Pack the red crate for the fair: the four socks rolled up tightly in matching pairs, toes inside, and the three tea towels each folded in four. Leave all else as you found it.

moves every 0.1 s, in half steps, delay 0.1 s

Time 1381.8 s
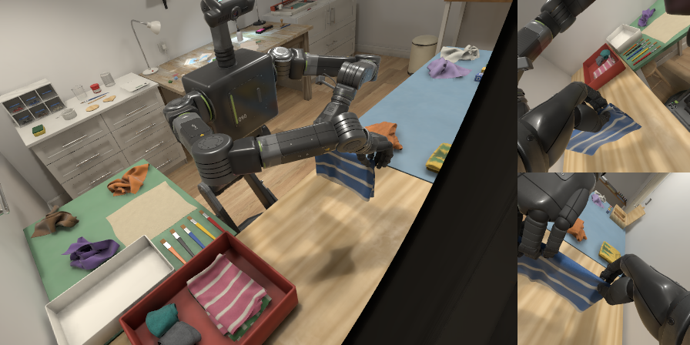C540 R549645413509599507575488565000t517545621i522560626m504557625r487553622l472555610e452601382 L522645443491599491572512569000t517455622i522440626m504444624r487447621l473445609e576625528

L497486501
hold
R497498501
hold
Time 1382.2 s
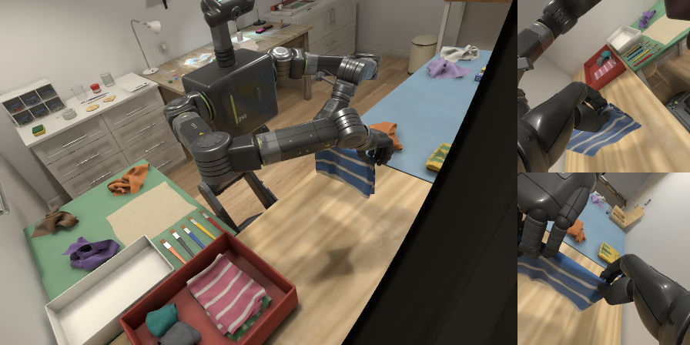C540 R549643413509599508575488565000t517545621i522560626m504557625r487553622l472555610e452600383 L522643443491599492571512569000t517455622i522440626m504444624r487447621l473445609e576624527

hold
hold
hold
hold
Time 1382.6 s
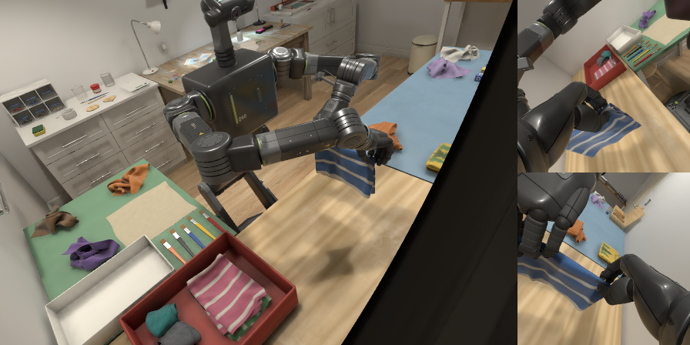C540 R549643413509599508575488565000t517545621i522560626m504557625r487553622l472555610e452600383 L522643443491599492571512569000t517455622i522440626m504444624r487447621l473445609e576624527

hold
hold
B500500493
B500500479
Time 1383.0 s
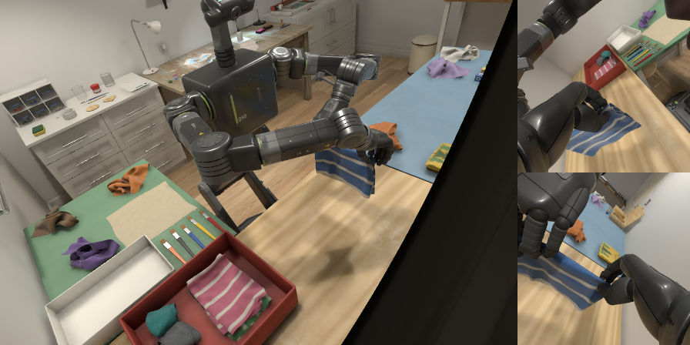C540 R549643413509599508575488565000t517545621i522560626m504557625r487553622l472555610e452600383 L522643442491599492572512569000t517455622i522440626m504444624r487447621l473445609e576624527

B500500462
B500500449
B500500439
B500500433
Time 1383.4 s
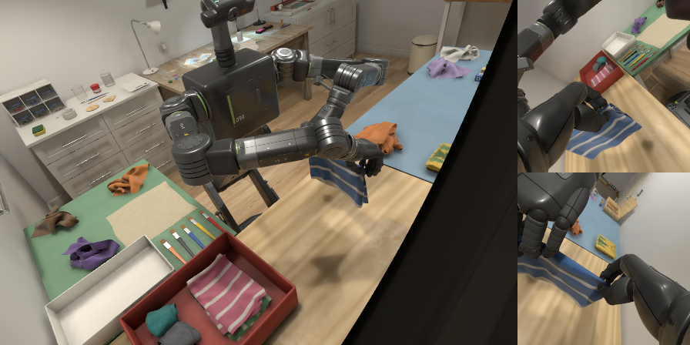C540 R538643402510599506583489555000t517545621i522560626m504557625r487553622l472555610e440600383 L514643434490599493580513559000t517455622i522440626m504444624r487447621l473445609e579624514

B500500432
B500500435
B500500442
B500500452
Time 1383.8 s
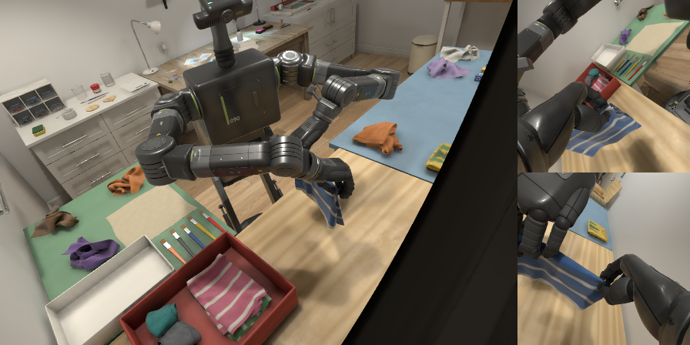C540 R517643387511599504592488538000t517545621i522560626m504557625r487553622l472555610e418600388 L500643423489599495590512542000t517455622i522440626m504444624r487447621l473445609e580624488

B500500465
B500500482
hold
hold
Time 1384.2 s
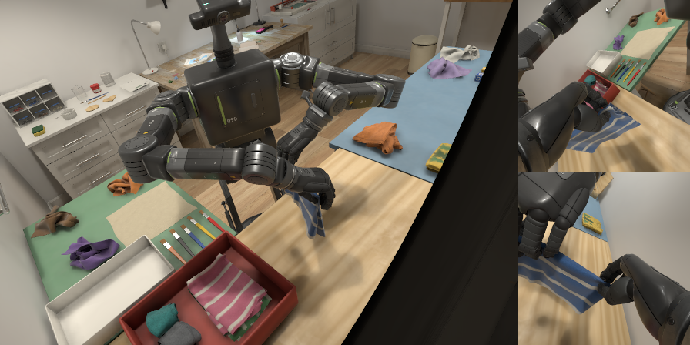C540 R507643381511599504595488529000t517545621i522560626m504557625r487553622l472555610e406600392 L494643419488599496593512534000t517455622i522440626m504444624r487447621l473445609e578624474

hold
hold
hold
hold
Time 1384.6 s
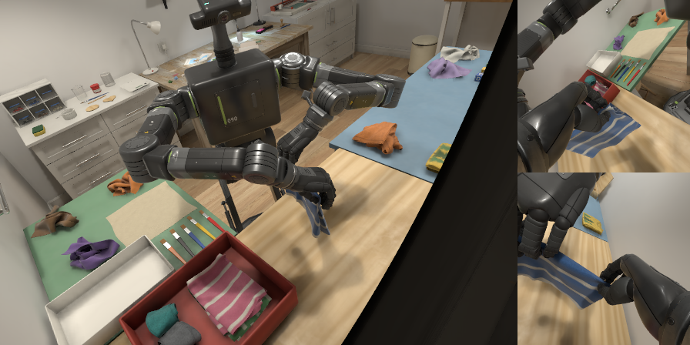C540 R508643381511599503595488529000t517545621i522560626m504557625r487553622l472555610e406600392 L494643419488599496593512534000t517455622i522440626m504444624r487447621l473445609e578624475

hold
hold
hold
hold
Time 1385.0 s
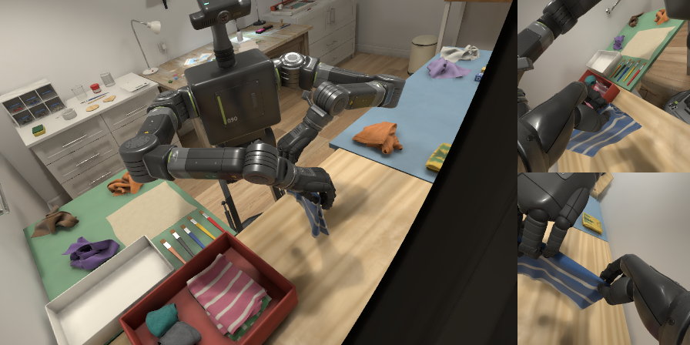C540 R508643381511599503595488529000t517545621i522560626m504557625r487553622l472555610e406600392 L494643419488599496593512534000t517455622i522440626m504444624r487447621l473445609e578624475

hold
hold
hold
hold
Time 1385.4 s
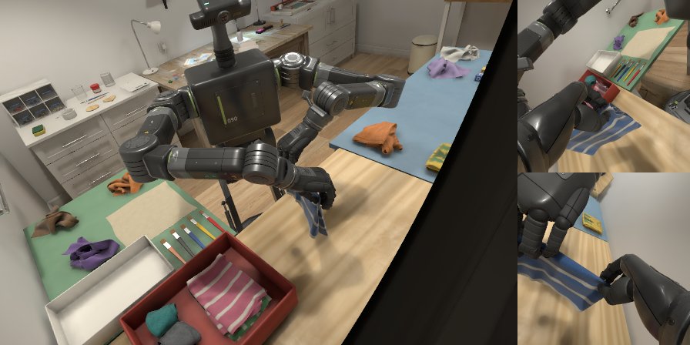C540 R508643381511599503595488529000t517545621i522560626m504557625r487553622l472555610e406600392 L494643419488599496593512534000t517455622i522440626m504444624r487447621l473445609e578624475

hold
hold
hold
hold
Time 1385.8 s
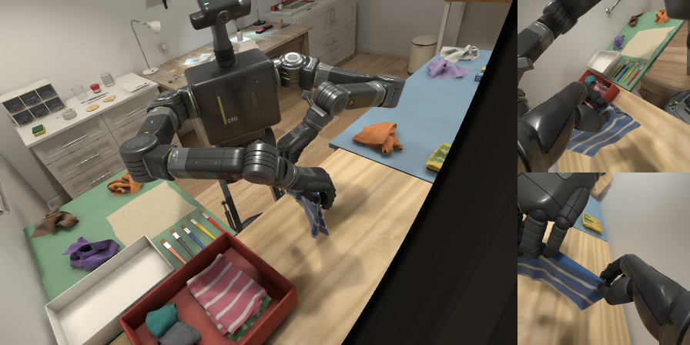C540 R508643381511599503595488529000t517545621i522560626m504557625r487553622l472555610e406600392 L494643419488599496593512534000t517455622i522440626m504444624r487447621l473445609e578624475

hold
hold
hold
hold
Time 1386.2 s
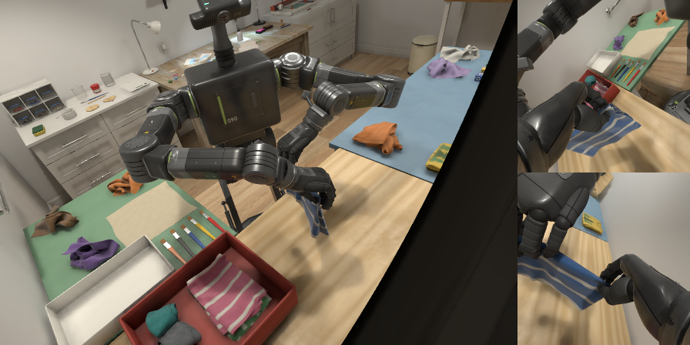C540 R508643381511599503595488529000t517545621i522560626m504557625r487553622l472555610e406600392 L494643419488599496593512534000t517455622i522440626m504444624r487447621l473445609e578624475

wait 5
R492496498 L490496497
R485496491498498499500 L481496489499498502500
R477494484497498498500 L471496482498496503500
R470494480495498497500 L465494477498494503500
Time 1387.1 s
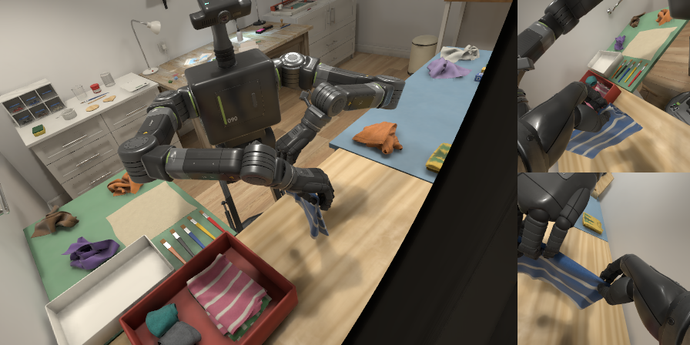C540 R506643380511599503595488530000t517545621i522560626m504557625r487553622l472555610e405600392 L492643417487599495593513535000t517455622i522440626m504444624r487447621l473445609e577624473

R467494478495498497500 L460492474498494503500
R466494475495498497500 L458492473498492503500
R464492474495498497500 L456494471497492505500
R464494474495498497500 L458494473497494505500
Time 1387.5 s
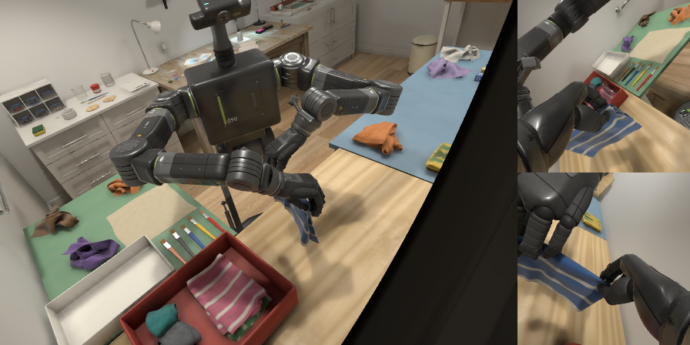C540 R500642374514599499594487532000t517545621i522560626m504557625r487553622l472555610e400601392 L484642411485599494590516540000t517455622i522440626m504444624r487447621l473445609e573624466

R466494475496498500500e477496503 L458494473497494505500
R466492475494498499500 L456494471497492505500
R468492476495496497500 L458494473495492504500
R466496475495496497500 L458496473497494505500
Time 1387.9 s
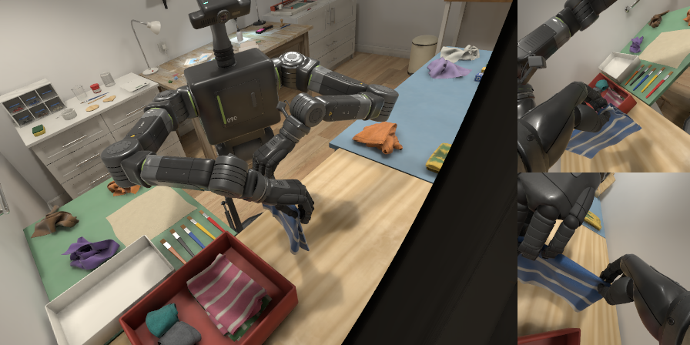C540 R492641369515599495593487534000t517545621i522560626m504557625r487553622l472555610e394601392 L474641405482598491587520544000t517455622i522440626m504444624r487447621l473445609e567624459

R466494475495498497500 L459496471497494505500
R466496475494498499500 L459496471497492505500
R466496475494498499500 L459496471495492504500
R468496476495498497500 L461496472497494505500
